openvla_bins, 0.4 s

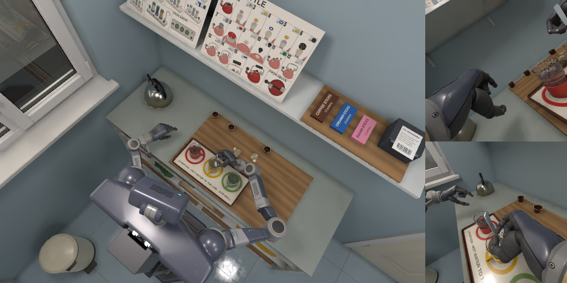R 19 106 1473, -78 32 54, -10 -91 40, 0, tips 17 36 106, 19 57 108, 6 45 63, -10 43 56, -22 42 51. L -237 -51 1551, 55 -4 83, -63 63 45, 32, tips 15 -14 125, 15 -79 126, 6 -44 74, -10 -40 66, -22 -39 60. Base. Camera 2347, 5 -42 -91

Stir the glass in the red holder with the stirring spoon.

116 124 129 128 128 128 0 128 128 128 128 128 128 128 128 128 128 128 128 128 128 128 128 128 128 128 128 128 85 128 128 128 128 128 128 128 128 128 128 128 128 128 128 128 128 128 128
